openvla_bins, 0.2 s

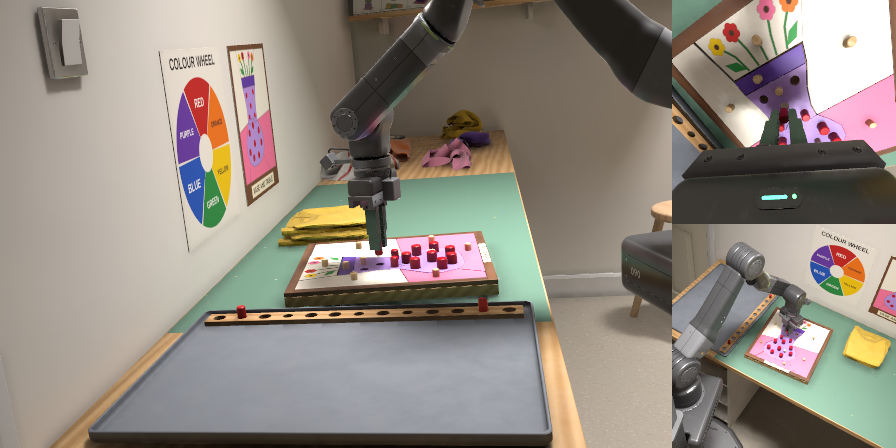R 74 31 1368, 10 97 22, 46 -24 86, 13. Base. Camera 420, -10 -97 -23

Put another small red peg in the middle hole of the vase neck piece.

129 135 130 128 128 128 18 128 128 128
